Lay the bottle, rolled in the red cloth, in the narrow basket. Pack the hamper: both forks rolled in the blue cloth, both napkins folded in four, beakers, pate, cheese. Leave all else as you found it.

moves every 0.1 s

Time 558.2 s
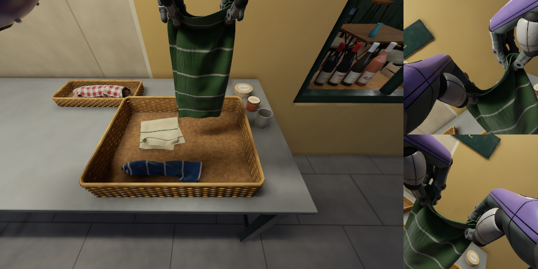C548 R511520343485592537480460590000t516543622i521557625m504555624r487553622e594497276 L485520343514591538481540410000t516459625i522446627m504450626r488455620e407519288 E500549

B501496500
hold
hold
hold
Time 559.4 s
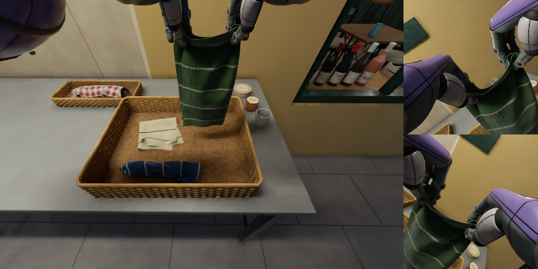C548 R514528336485591538481460590000t516543622i521557625m504555624r487553622e598501274 L489528336515591538480540411000t516459625i522446627m504450626r488455620e406522288 E500549

R507519487 L506518488
R507518489 L506518490
R506516492e506505495 L505517492
R504515495 L504516495499501500500
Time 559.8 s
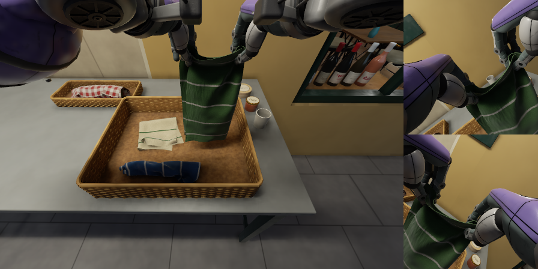C548 R517535332485591538481460590000t516543622i521557625m504555624r487553622e602505272 L491536332515591538480540411000t516459625i522446627m504450626r488455620e407526288 E500549

R503514498 L503514498
R502513501 L501513501
R501512504 L501512504e498504499
R500511506 L500511506
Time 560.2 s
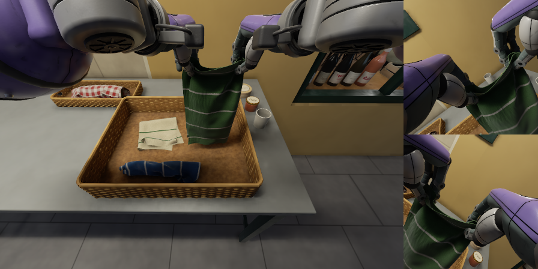C548 R518541333485592537481460590000t516543622i521557625m504555624r487553622e603508272 L492541333515592537479540411000t516459625i522446627m504450626r488455620e406529288 E500549

R500510507 L500510508
R500510509 L500509510
R500509512 L500508511
R500508513 L500507512501500500500
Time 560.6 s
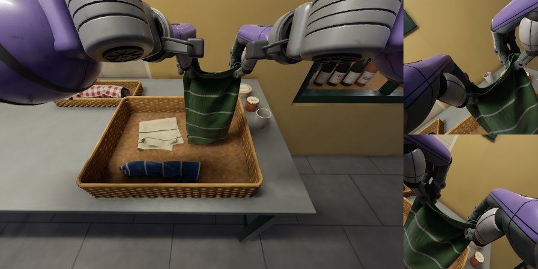C548 R518545337485592537481461590000t516543622i521557625m504555624r487553622e603510274 L492545337515592537479540411000t516459625i522446627m504450626r488455620e406531288 E500549

R500506513 L500507513
R500506514 L500507514
R501507514e496501504 L500507515
R501507514 L500506514
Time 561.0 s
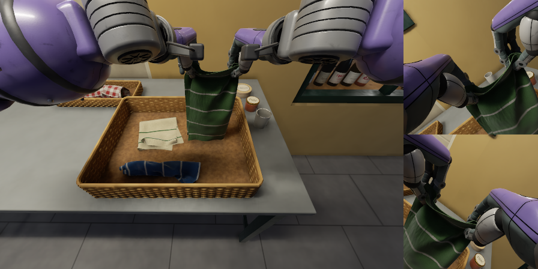C548 R518548343486592537481461590000t516543622i521557625m504555624r487553622e601511275 L492548343515592537479540411000t516459625i522446627m504450626r488455620e407533288 E500549

R500506514 L500506514
R500506514 L500507514
R500507514 L500507514e502501501
R500508514 L500507513
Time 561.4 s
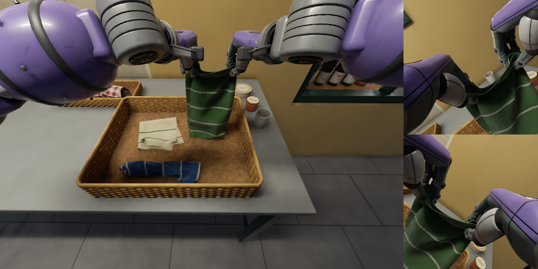C548 R518550348485592537481461590000t516543622i521557625m504555624r487553622e600513278 L492551349515592537479540411000t516459625i522446627m504450626r488455620e408535289 E500549

R500508513 L500507513
R500508513 L500508513
R501508513 L500508513
R501508512 L500508513
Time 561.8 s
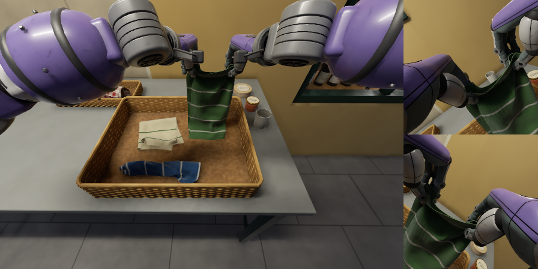C548 R518554354485592537481460590000t516543622i521557625m504555624r487553622e598515280 L492554354515591537479540411000t516459625i522446627m504450626r488455620e409537290 E500549

R500508513 L501508513
R500508513 L501509513
R500508512e494500505 L500509512
R500509512e494500505 L499509511
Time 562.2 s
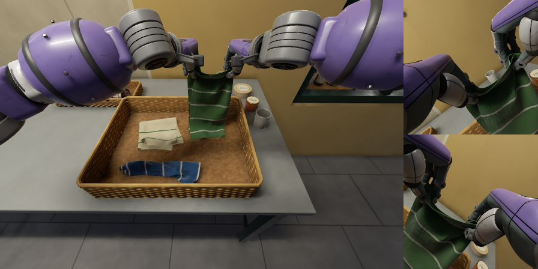C548 R518558360485592537481460590000t516543622i521557625m504555624r487553622e596517282 L492558361515591538479540411000t516459625i522446627m504450626r488455620e411539290 E500549

R500508512e495504505 L500509511
R501511511 L500510511
R501509510 L500509511
R500510510 L500510510
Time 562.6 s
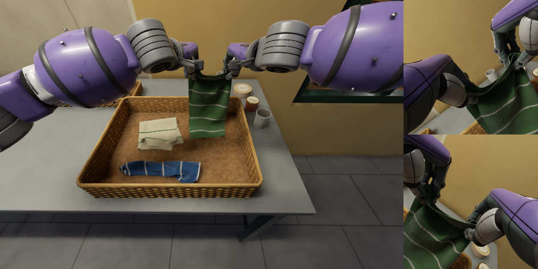C548 R518562365485592537481460590000t516543622i521557625m504555624r487553622e594519284 L492562365515591537479540411000t516459625i522446627m504450626r488455620e412541291 E500549

R499511510 L500511510
R500511509 L500511510
R501511509 L500511509
R500511509 L500511509e504501502
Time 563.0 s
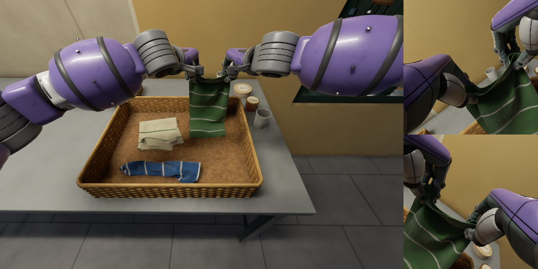C548 R518567369485592537481460590000t516543622i521557625m504555624r487553622e592522286 L492567369515591537479540411000t516459625i522446627m504450626r488455620e414543292 E500549

R500511509 L500511509
R500511509 L500510509
R501510509 L500510509
R500506506 L500507506
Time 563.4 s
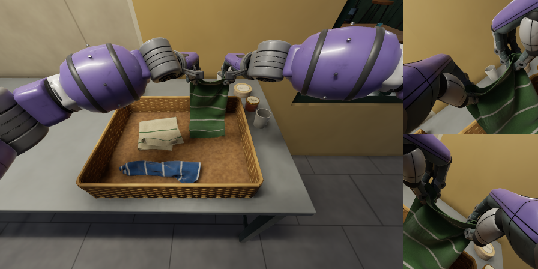C548 R518571373485592537481460590000t516543622i521557625m504555624r487553622e590525288 L492571373515591538479540411000t516459625i522446627m504450626r488455620e416544292 E500549

R500501502
hold
hold
hold
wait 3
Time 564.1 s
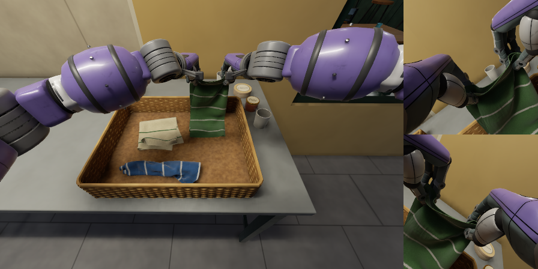C548 R518572373485592537481460590000t516543622i521557625m504555624r487553622e590525288 L492572373515591538479540411000t516459625i522446627m504450626r488455620e416545292 E500549

R499507499e500501500 L500507499
R499514499e499506501 L500514499
R499517498e499509501 L499517498
R500517498e499510501 L499516498
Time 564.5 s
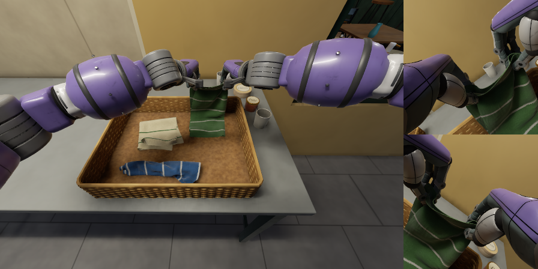C548 R518576373485592537481460590000t516543622i521557625m504555624r487553622e589527288 L492576373515591538479540411000t516459625i522446627m504450626r488455620e416547291 E500549

R499516497e500509500 L499516497
R499516496 L499516496
R500514494 L500514494
R500513492 L500513492
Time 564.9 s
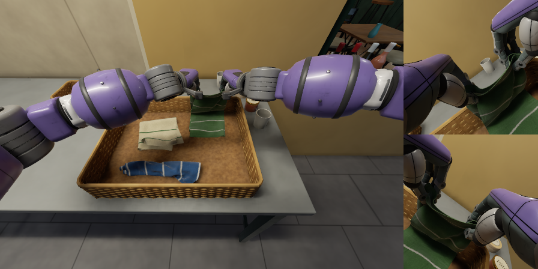C548 R518584370485592537481460590000t516543622i521557625m504555624r487553622e590532288 L492584371515591538479540411000t516459625i522446627m504450626r488455620e415551290 E500549

R500512491 L500513491
R500512491 L499512491
R500511490 L499511490
R500511490 L499511490
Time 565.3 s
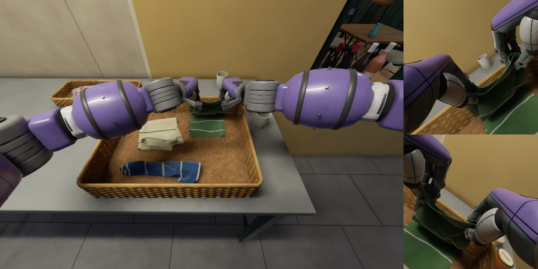C548 R518588367485592537481460590000t516543622i521557625m504555624r487553622e591535287 L491588367515591538479540411000t516459625i522446627m504450626r488455620e414555288 E500549

R500511490 L500511490
R500511490501500500500 L500510490
R500510490e502505498 L500510490
R500510489 L500509490501500500500
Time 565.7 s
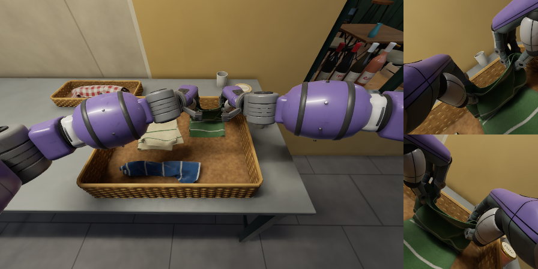C548 R518593362485591538481459589000t516543622i521557625m504555624r487553622e593538285 L491593362515591538479540411000t516459625i522446627m504450626r488455620e412558286 E500549

R500509490 L500510490e496505496
R500509490501501500500 L500509490e496503496
R500510490 L500509490
R500509491 L500510491501500500500
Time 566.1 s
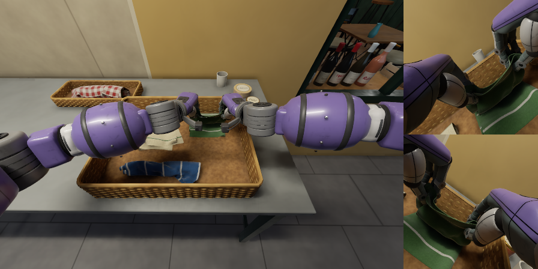C548 R518597358486591539482458589000t516543622i521557625m504555624r487553622e594541284 L492597358516591539479541411000t516459625i522446627m504450626r488455620e411560284 E500549

R500510492 L500511492
R499510492501499500500 L500510492
R499510492 L499510492
R500510492 L499510492501500501500
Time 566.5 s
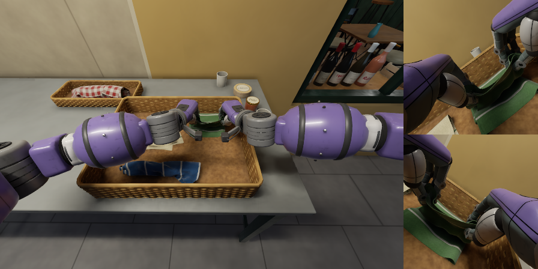C548 R517602354485590540481458588000t516543622i521557625m504555624r487553622e595545282 L491602355515591540479542412000t516459625i522446627m504450626r488455620e410563282 E500549

R500510493 L500510493
R500510493501500500500 L500510493501500500500
R500510493 L500510493
R500509493 L500509494
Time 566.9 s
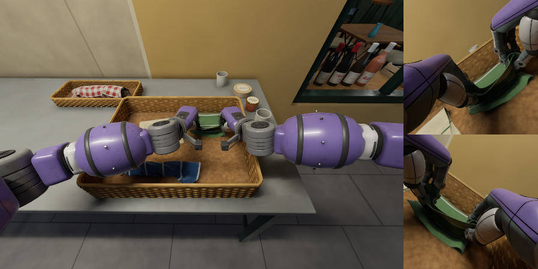C548 R517606351485590541481457588000t516543622i521557625m504555624r487553622e595548281 L491606352515590541479543412000t516459625i522446627m504450626r488455620e410566279 E500549

R501506496 L500506496
hold
L500500500
hold
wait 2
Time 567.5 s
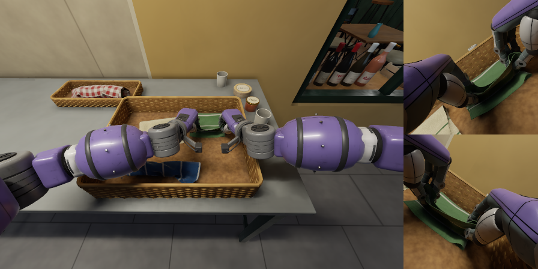C548 R518607351485590541481457588000t516543622i521557625m504555624r487553622e595549281 L491607351515590541479543412000t516459625i522446627m504450626r488455620e410567279 E500549

R500502500e498498502 L500502501
R500504501 L500504501
R500504502 L500505501
R500505501 L500504501t501482493r500499500
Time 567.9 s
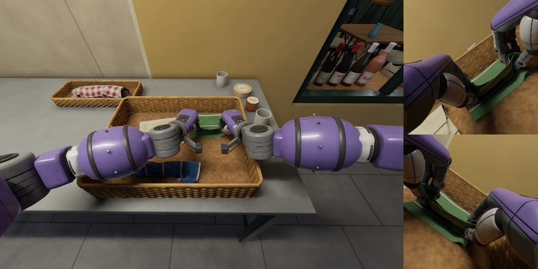C548 R518608351485590541481457588000t516543622i521557625m504555624r487553622e595549281 L491608351515590541479543412000t516459625i522446627m504450626r488455620e410568279 E500549

R500503500t500502499i500497498m500501500r500503500 L500503500t501489495i498508497m500500498r499494501
Rt499492501i500504500m500507501r500509500 Lt500503498i499495499m500491499r499485502
Rt499485503i500509501m500511502r500509499 Lt500512499i499488499m500486500r500483501
Rt499485502i500509501m500510501r500510500 L500500500t500515500i500486500m500484501r501489500
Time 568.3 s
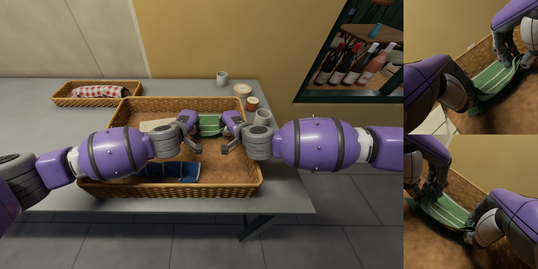C548 R518609351485590541481457588015t515533624i521563625m504563625r487561621e595550281 L491609351515590541479543412011t515465624i521439626m504440625r488439622e410568278 E500549

Rt500490502r500507500 Lt500511501i500491500m500491501r500492500e499497502
Lr500495500
Rt500499500 Lt500501500i500501499
Li500501500
R500499499
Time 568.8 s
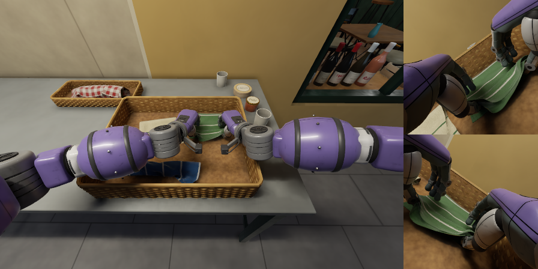C548 R518609351485590541481457588024t515527624i521566625m504567625r487567621e595550281 L491609351515590541479543412024t515473624i521434625m504434626r488433622e410567279 E500549

L500499499
hold
R500500499 L500499499
R500499499
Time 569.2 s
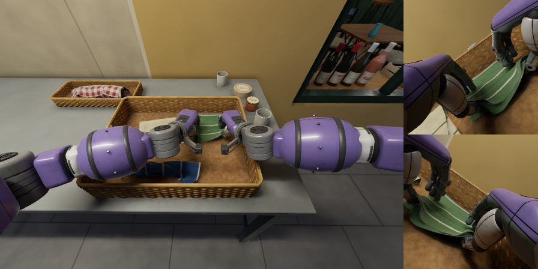C548 R518608351485590541481457588024t515527624i521566625m504567625r487567621e595549281 L491608351515590541479543412024t515473624i521434626m504434626r488433622e410567279 E500549

R500499498t500496500i500504500m500503500r500503500 L500499499t500503501i500497500m500497500r500497500
R499498496t500495500i500505500m500505500r500505500 L500499496t500505501i500495500m500495500r500495500
R499498493499500500500 L500498492499500500500t500504500
R500498492498500500500 L500498491498500500500
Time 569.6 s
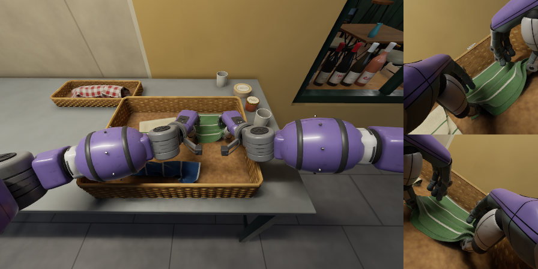C548 R517608349485590541481457588032t515524624i521570625m504570625r487571621e595549280 L491608350515590541479543412031t515476625i521430626m504430626r488429622e409567278 E500549

R500498491498500500500 L500497491498500500500
R500498491498500500500 L499498492498500500500
R500497491498500500500 L500497492498500500500
R501494492497500500500 L499495491497500500500
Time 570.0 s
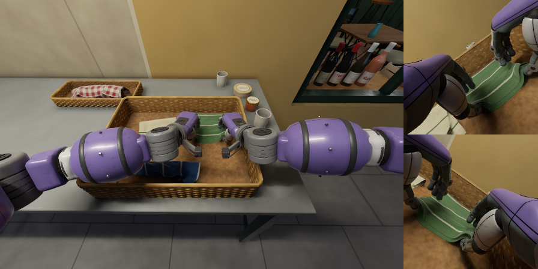C548 R517607345485591538481460590034t515523624i521571625m504572625r487572621e597548279 L491607345515591537479540411033t515477624i521429626m504429626r488428622e408567278 E500549

R502492491495500500500 L498492491495500500500
R502490491494500500500e504487500 L498490491495500500500
R501490490495500500500e503486501 L498490490495500500500
R502491490495500500500 L498490490494500500500
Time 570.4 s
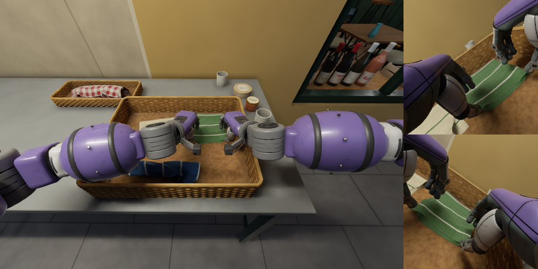C548 R518603341485594531481466592034t515523624i521571625m504572625r487572621e599543279 L491603341515594531479534408033t515477624i521429626m504429626r488428622e406564278 E500549

R502490491494500500500 L497490491494500500500
R502486493494500500500 L494487493494500500500e493484503
R501483495494500500500 L489483495494500501500e491481502
R501481496493500500500 L487481496493500500500
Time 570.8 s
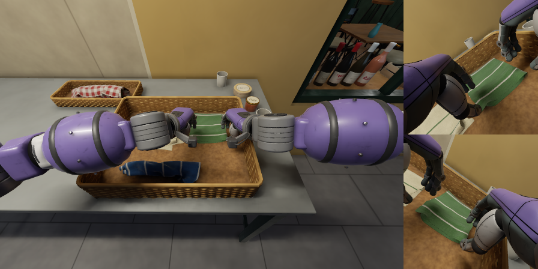C548 R519598337485596524481473594034t515523624i521571625m504572625r487572621e600538279 L488598338515596524479527406033t515477624i521429626m504429626r488428622e403558279 E500549

R501482496493500500500 L488482496493500500500
R501481496493500500500 L487481496493500500500
R501482496493500500500 L489482497494500500500
R500489498 L492489498496500500500
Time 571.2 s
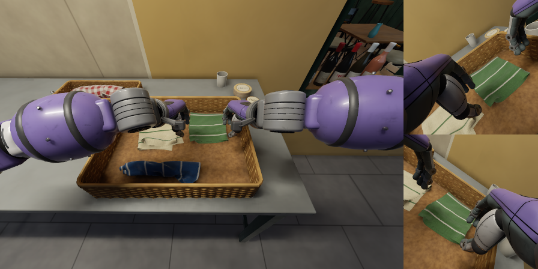C548 R519589335485598513481484597034t515523624i521571625m504572625r487572621e601531278 L482590335515598513479516404033t515477624i521429626m504429626r488428622e399552278 E500549

hold
L500500500
hold
R501499501500500499500t500496500i500503500m500503500r500503500 L499499500
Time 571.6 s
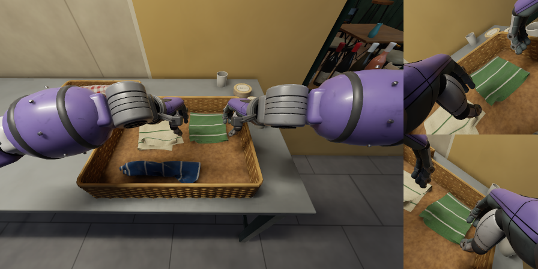C548 R519589335485598512481485597034t515523624i521571625m504572625r487572621e601531278 L482589335515598512479515403033t515477624i521429626m504429626r488428622e398551278 E500549

R505496504499502498500t500491500i500509500m500509500r500509500 L491495499500500502500
R509493508498503497500t500487500i500512500m500512500r500512500 L483490497499499504500
R512491510497504496500 L479486495499499504500
R512491509497504495500i500505500 L478487495499500504500
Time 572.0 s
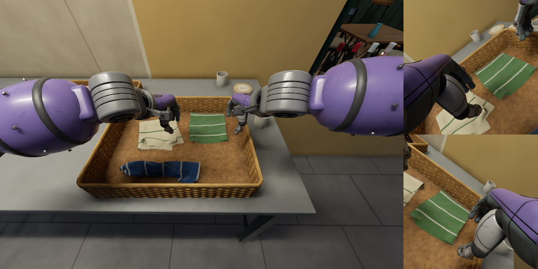C548 R524586338491599509485489598058t515510624i521583625m504583625r487584621e601528279 L475584334510599511479513403033t515477624i521429626m504429626r488428622e395548276 E500549

R512491510497504495500 L478487496499500504500e487485491
R513492510497504495500e496489503 L478487496499499505500
R514493511498504495500e497489502 L479488495499499505500
R514494512498503496500t500498500i500502500m500502500r500502500 L478489494500500504500
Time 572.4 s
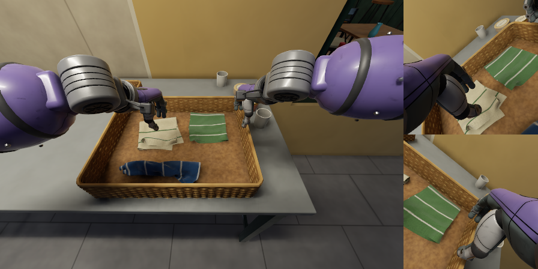C548 R529582342498600506490494599060t515509624i521584625m504584625r487585621e600524280 L465579332504599510479511403033t515477624i521429626m504429626r488428622e390543272 E500549

R515495513498503498500t500493500i500507500m500508500r500508500 L477490494501500502500
R517498513498503499500t500490500i500511500m500511500r500511500 L477492494502500500500
R519498514i500508500 L478492494503500499500
R519500515499502500500 L478493493503500500500
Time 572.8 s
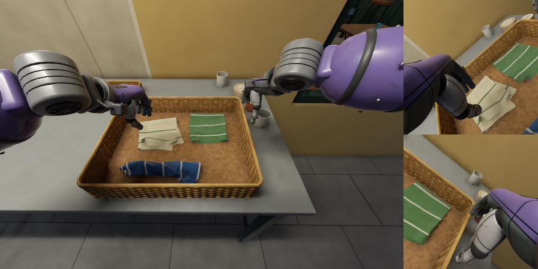C548 R536581347500600504493496600079t515500624i521594625m504594625r487595621e601523279 L456576329503599513479514403033t515477624i521429626m504429626r488428622e383539263 E500549

R520501515499503500500t500498500 L477493493503500500500
R520501515 L477493493503500499500
R520501515499502500500 L476493493503500499500
R520501515499502500500 L477494493503500499500
